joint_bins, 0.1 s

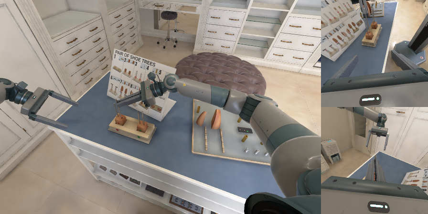R joints 55 38 -65 93 -66 38 -56, 669 -13 182, 18 92 -35, 98 -20 0, 5. L joints 76 29 -90 36 139 -90 73, 721 220 134, -24 -75 -62, -95 30 0, 128. Torso joints 815. Base. Head -19 46. Camera 134 -27 681, 65 -23 -72, -33 -95 0

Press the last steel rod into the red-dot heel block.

128 128 128 128 128 128 128 0 128 128 128 128 128 128 128 255 128 128 128 128 128 128
